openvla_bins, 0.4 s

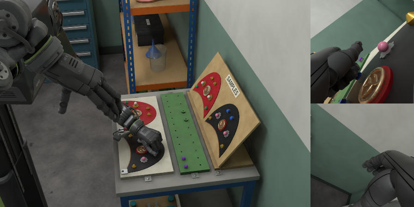R -118 11 619, 2 80 60, 100 1 -5, 81, tips 13 -10 103, 18 89 104, 3 90 105, -11 90 102, -24 88 86. L 14 191 1291, 52 80 29, -56 6 83, 0, tips 45 -84 66, 19 -39 47, 4 -38 45, -11 -35 39, -25 -36 38. Base. Camera 923, -2 -80 -60

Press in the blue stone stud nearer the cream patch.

127 127 129 128 128 128 255 128 128 128 128 128 128 128 128 128 128 128 128 128 128 128 125 118 152 128 125 125 0 128 128 128 128 129 128 128 128 128 128 129 129 128 129 128 128 128 128
